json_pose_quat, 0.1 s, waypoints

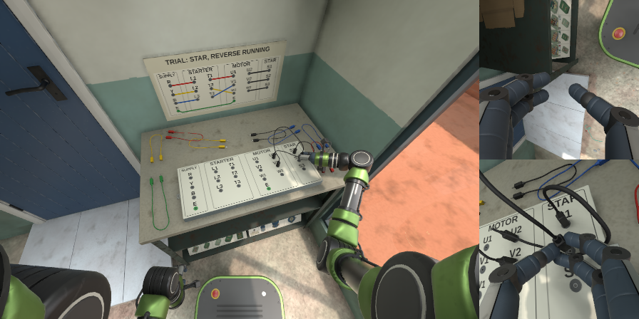R 642 -287 870, 66 37 -66, 22 -93 -30, 0, tips 0 -8 143, 12 14 148, -12 -1 143. L 190 219 695, 43 7 -90, -88 -16 -44, 22, tips 0 20 145, 12 -19 146, -12 -19 146. Base. Head 0 53. Camera 106 -1 1551, 60 0 -80, 0 -100 0
{"right": {"position": [0.642, -0.287, 0.870], "rotation": [0.182, -0.909, -0.048, -0.372], "gripper": 0.000, "thumb": [0.000, -0.008, 0.143], "index": [0.012, 0.014, 0.148], "middle": [-0.012, -0.001, 0.143]}, "left": {"position": [0.190, 0.219, 0.695], "rotation": [0.171, -0.748, 0.625, -0.148], "gripper": 0.022, "thumb": [0.000, 0.020, 0.145], "index": [0.012, -0.019, 0.146], "middle": [-0.012, -0.019, 0.146]}, "base": [0.000, 0.000, 0.000], "head": [0.000, 0.921]}

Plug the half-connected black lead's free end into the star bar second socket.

{"right": {"position": [0.641, -0.286, 0.857], "rotation": [0.155, -0.908, -0.062, -0.385], "thumb": [0.000, 0.002, 0.138], "index": [0.012, -0.002, 0.141], "middle": [-0.012, -0.003, 0.142]}, "left": {"position": [0.190, 0.220, 0.695], "gripper": 0.023, "index": [0.012, -0.019, 0.147], "middle": [-0.012, -0.020, 0.146]}, "head": [-0.004, 0.922]}
